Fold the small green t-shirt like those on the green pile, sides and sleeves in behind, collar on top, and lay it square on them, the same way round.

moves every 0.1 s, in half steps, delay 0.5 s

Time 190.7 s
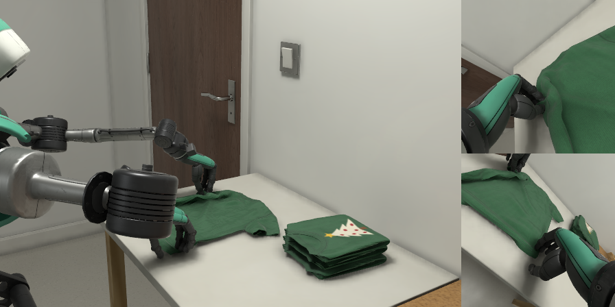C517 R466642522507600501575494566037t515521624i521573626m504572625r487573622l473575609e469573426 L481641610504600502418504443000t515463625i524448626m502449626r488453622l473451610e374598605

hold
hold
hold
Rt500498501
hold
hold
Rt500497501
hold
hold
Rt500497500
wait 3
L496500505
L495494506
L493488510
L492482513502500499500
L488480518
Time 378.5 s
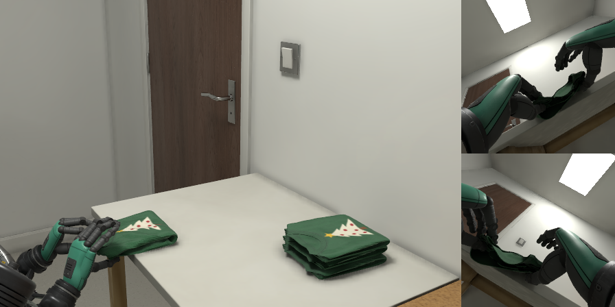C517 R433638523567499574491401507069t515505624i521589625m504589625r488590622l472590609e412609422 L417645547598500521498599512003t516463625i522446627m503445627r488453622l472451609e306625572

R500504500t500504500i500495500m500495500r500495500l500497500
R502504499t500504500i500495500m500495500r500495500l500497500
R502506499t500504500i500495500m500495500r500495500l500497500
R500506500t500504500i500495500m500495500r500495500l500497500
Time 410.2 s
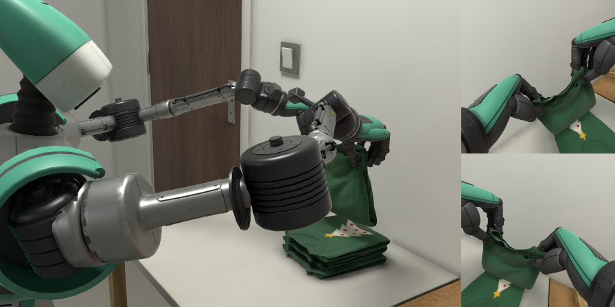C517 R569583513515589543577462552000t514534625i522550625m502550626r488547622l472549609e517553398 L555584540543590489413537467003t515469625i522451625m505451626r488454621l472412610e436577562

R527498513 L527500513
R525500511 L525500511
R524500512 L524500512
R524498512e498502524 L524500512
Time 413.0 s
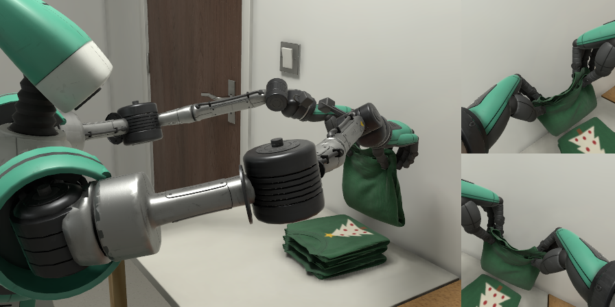C517 R585589521520587545575457550000t514534625i522550625m502550626r488547622l472549609e518558411 L572588548548587491416543468003t515469625i522451625m505451626r488454621l472412610e446577554

R500512500504500495500 L502510499502500496500
R499508498
hold
hold
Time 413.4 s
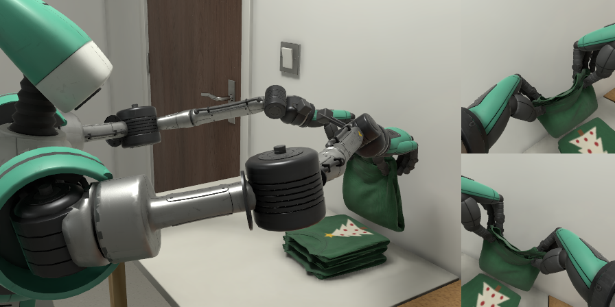C517 R586593521523585547573453550000t514534625i522550626m502550626r488547622l472549609e518561410 L572590548551586494418547469003t515469625i522451625m505451626r488454621l472412610e445579555

hold
L497500500
hold
hold
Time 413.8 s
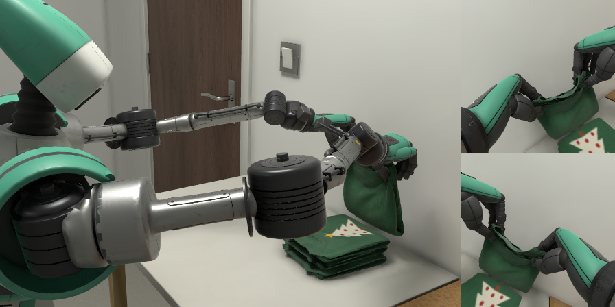C517 R586594521525584548572451549000t514534625i522550626m502550626r488547622l472549609e519562409 L573591548553585494418549469003t515469625i522451625m505451626r488454621l472412610e445581555

hold
hold
hold
hold
hold
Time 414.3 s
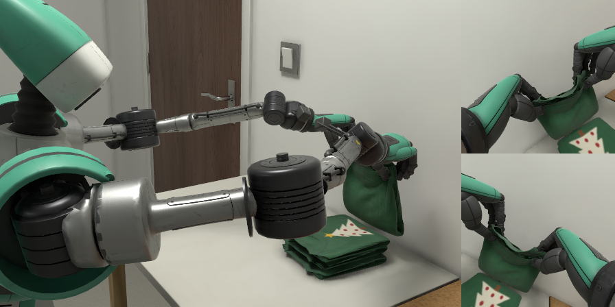C517 R586594521525584548572451549000t514534625i522550626m502550626r488547622l472549609e519562409 L572592548553585494418549469003t515469625i522451625m505451626r488454621l472412610e445581555

R504506502502500496500 L504504502502500496500
R507512503504500492500e501508502 L507512503504500492500e496506501
R507516503504500492500 L504516502504500492500
R501514502504500492500 L501514502504500492500
R499516498503500493500 L497514500503502493500
R498516497503500493500 L496514498503502493500
R493516497 L494514499501500494500
R490514497500500497500 L492514496502500496500
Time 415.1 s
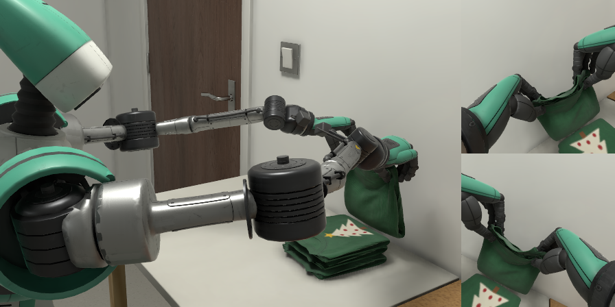C517 R587596521529582550570447548000t514534625i522550626m502550626r488547622l472549609e519564409 L574594548556583496420553470003t515469625i522451625m505451626r488454621l472412610e444582555

R492508496502500499500 L491508494
R490506493 L489506495
R487504492 L488506494
R484504492 L484504492
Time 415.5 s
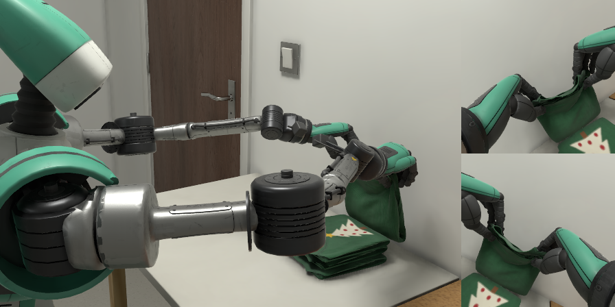C517 R586600521532580551567443547000t514534625i522550626m502550627r488547622l472549609e519569408 L573598548560580497423557472003t515469625i522450625m505451626r488454621l472412610e442585556

R484504492 L483502490
R483504490 L481504491
R483504490 L481504491
R483504490 L482504488
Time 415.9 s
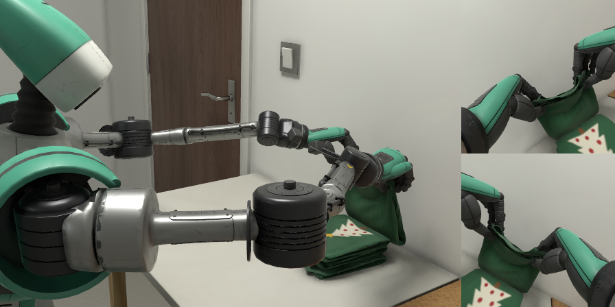C517 R584601520533579552567442547000t514534625i522550626m502550627r488547622l472549609e520571405 L571599547561580498423558472003t515469625i522450625m505451626r488454621l472412610e440588557

R481506491 L482506488
R481508491 L481508491
R482510488 L480508490e484504509
R480508490 L479508488e484504509
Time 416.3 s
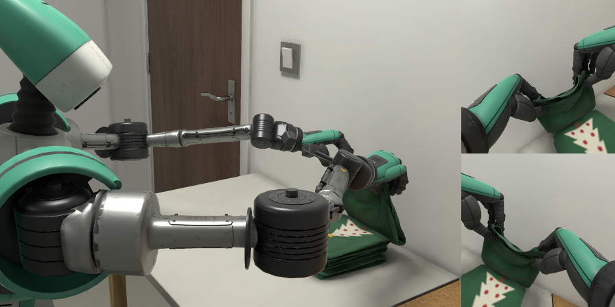C517 R581602518533579551567442546000t514534625i522550626m502550627r488547622l472549609e520572402 L567600545561580498423558472003t515469625i522450625m505451626r488454621l472412610e438589559

R480510490 L479512488e485508506
R480512490 L480512490e485510506
R480512490 L480512490e485508506
R483512490 L480514490
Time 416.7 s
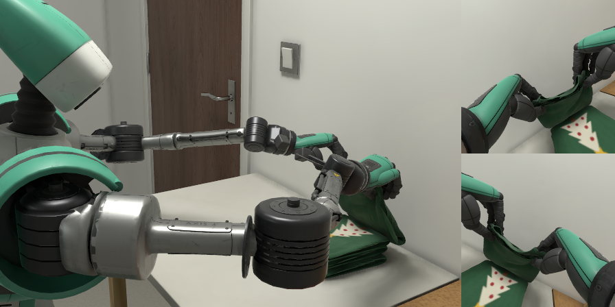C517 R577604516533579552567442546000t514534625i522550626m502550627r488547622l472549609e519574398 L563602543561580498423558472003t515469625i522450625m505451626r488454621l472412610e435591561

R483512490 L480514490
R481516491e499504488 L480514490
R483516490e499502488 L481516491
R483514490 L483516490
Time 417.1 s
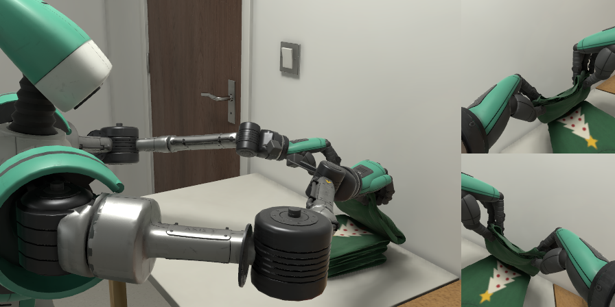C517 R573607513533579552567442546000t514534625i522550626m502550627r488547622l472549609e519576395 L559605540561580498423558472003t515469625i522450625m505451626r488454621l472412610e431593562

R483516490 L483516490
R484516492 L481518491
R487516492 L484516492
R485516493 L485516493
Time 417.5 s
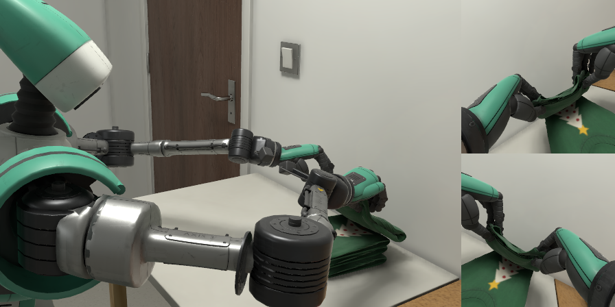C517 R569610512533579552567442546000t514534625i522550626m502550627r488547622l472549609e519577392 L555608539560580498423558472003t515469625i522450625m505451626r488454621l472412610e428596563

R487514492 L487516492
R488514494 L487514492
R488512494 L488514494
R488512494 L488514494
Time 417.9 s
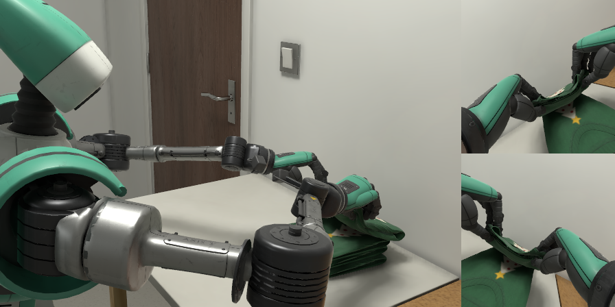C517 R566614510533579552567442546000t514534625i522550626m502550627r488547622l472549609e518580390 L551612536560580498423558472003t515469625i522450625m505451626r488454621l472412610e425598563

R491514494 L488514494
R491514494 L489512495
R491512494 L491512494
R492512496 L491514494e493502500
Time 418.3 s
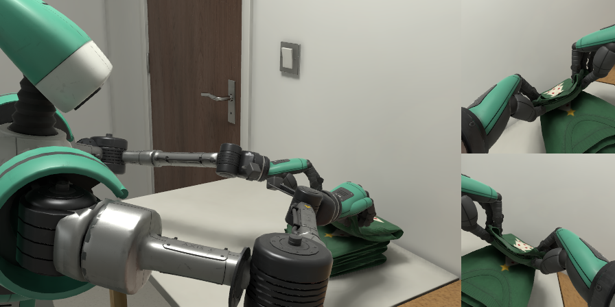C517 R563617509533579552567442546000t514534625i522550626m502550627r488547622l472549609e518582389 L549615535560580498423558473003t515469625i522450625m505451626r488454621l472412610e423600563

R492512496 L492512496e496502501
R493510497 L493510497e496504501
R496506498 L496508498e497504500
Le499500498
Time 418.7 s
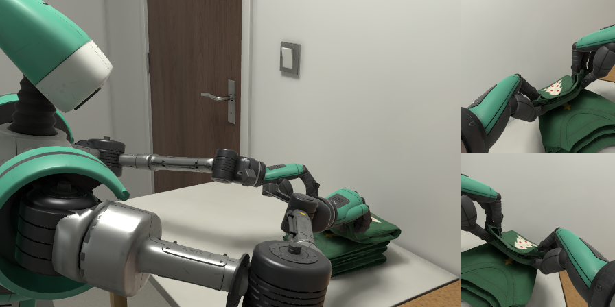C517 R561620507533579552567442546000t514534625i522550626m502550627r488547622l472549609e517584387 L547618534560580498423558473003t515469625i522450625m505451626r488454621l472412610e421602563

hold
hold
hold
hold
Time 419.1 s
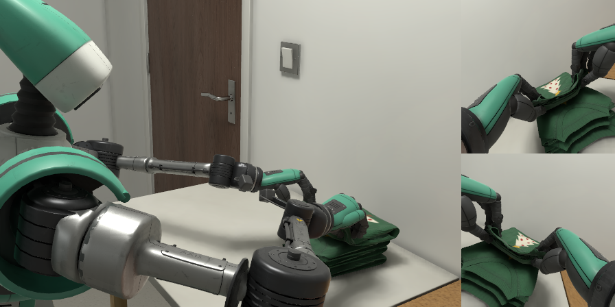C517 R560622507533579552567442546000t514534625i522550626m502550627r488547622l472549609e517585387 L545621533560580498423558473003t515469625i522450625m505451626r488454621l472412610e420603563

hold
hold
hold
hold
hold
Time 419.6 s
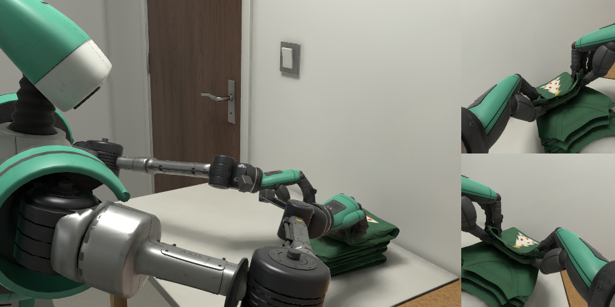C517 R560622507533579552567442546000t514534625i522550626m502550627r488547622l472549609e517585387 L545621533560580498423558473003t515469625i522450625m505451626r488454621l472412610e420603563

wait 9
R496502498500500497500 L494502499500498497500
R490506497502500496500 L490506497501498494500
R488506497504500495500 L489506495502500496500
R489504495504500495500 L490506497504500495500
R489506495503500493500 L490506497504500495500
R490506497 L490506497502500496500
R490506497502500496500 L490506497502500496500
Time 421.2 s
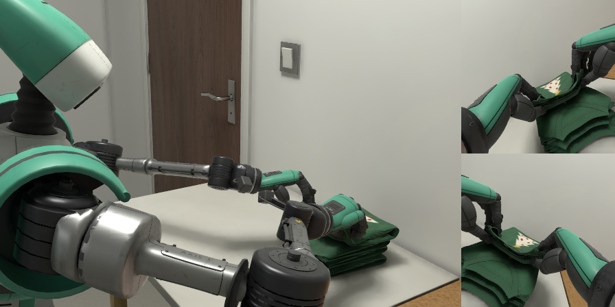C517 R559622507534578552566441546000t514534625i522550626m502550627r488547622l472549609e516586386 L545621533562579499424559472003t515469625i522450625m505451626r488454621l472412610e419604563

R492506496504500495500 L492506499503500493500
R492506496504500495500 L490506497503500493500
R490504497502500496500 L490504497504500495500
R490504497501500494500e499502498 L492504496502500496500
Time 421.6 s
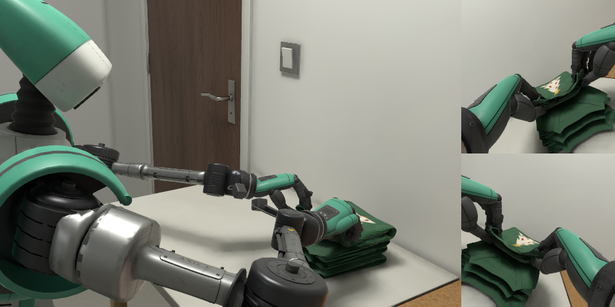C517 R557624506537576554564437545000t514534625i522550626m502550627r488547622l472549609e515589385 L543623532564576500426562474003t515469625i522450625m505451626r488454621l472412610e417606563

R492506496503500493500e499504498 L493504497502500496500
R493504497504500495500 L493506497502500496500
R493506497502500496500 L493504497504500495500
R493504497502500496500 L493504497504500495500
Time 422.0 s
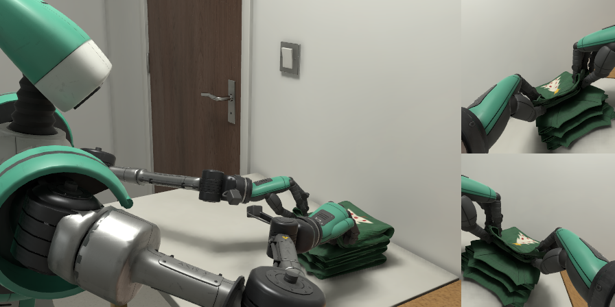C517 R555625505540573555561434543001t514534625i522550626m502550627r488547622l472549609e514591384 L541624532568573502429566475003t515468625i522450626m505451626r488454621l472412610e414608562

R493504497502500496500 L493504497502500496500
L496502498500500497500
R499502498
R500502500500500500500
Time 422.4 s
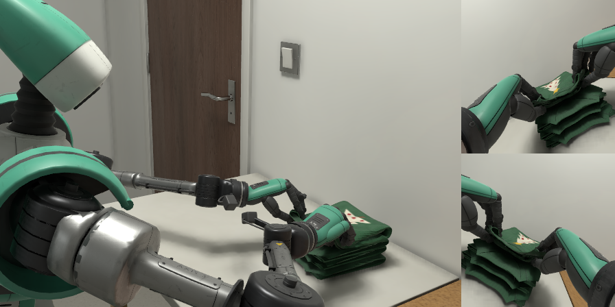C517 R554625505543570557558431542001t514534625i522550626m502550627r488547622l472549609e514592383 L540624531570571503432569476003t515468625i522450626m505451626r488454621l472412610e412610561

hold
hold
Rt505538482m503487493 Lr500499501
R500500500t504526490i498491496m502497497r499508501l498507502 Lt503472489i498509496m499502497r499492502l500498499
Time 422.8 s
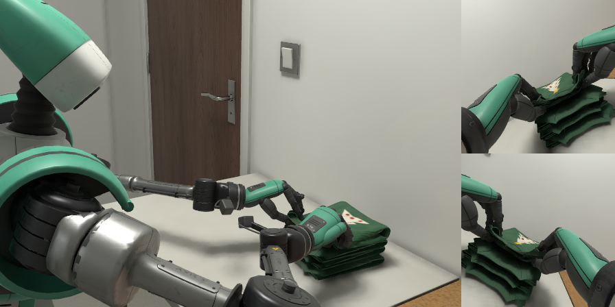C517 R553626504544569557557429541001t514534625i522550626m502550627r488547622l472549609e514593383 L539625531572569504433571477003t515468625i522450626m505451626r488454621l472412610e411612561

Rt501499499i500512501m501513500r499519502l497520502 Lt501498498i499488501m498486500r497478502l500503500
Rt501482499i500527500m500528500r499531501l500528501 Lt500516499i500476500m499470501r499473500l501510500
Rt501476500i500525499m501523499r500521500 Lt500521500i500475499m500476500r500473500l501506500
Rt500478500i500518499m501513498r501510498 Lt500521500i500481498m501486498r500487499l500500499
R499502498t499480500i500508499m500506498r501506498l501506499 Lt500518500i500491499m500494498r501494499l500497499
